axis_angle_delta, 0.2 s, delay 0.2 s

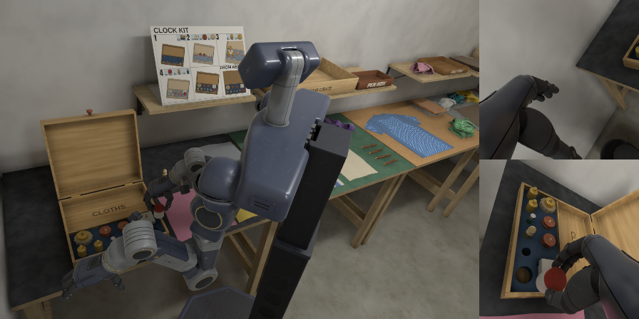R 361 10 122, 0 0 -100, 89 45 0, 30, tips 15 23 124, 23 68 125, 6 68 125, -10 43 56, -22 42 51. L 309 382 194, 1 0 -100, -91 -42 0, 96, tips 15 12 123, 21 -106 124, 4 -106 125, -13 -107 122, -28 -104 102. Base. Camera -90 742 996, 21 -78 -59, -92 -36 15

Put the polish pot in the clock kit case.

right position: -0.2 3.3 -3.7; rotation: 0.08 0.06 0.99 5.0; gripper: 1.5; thumb: 0.0 1.4 -0.3; index: -0.1 -0.6 -0.1; middle: 0.0 -0.8 -0.3; ring: 0.0 0.0 0.0; little: 0.0 0.0 0.0
left position: 0.0 0.0 0.0
base: 0.0 0.0 0.0
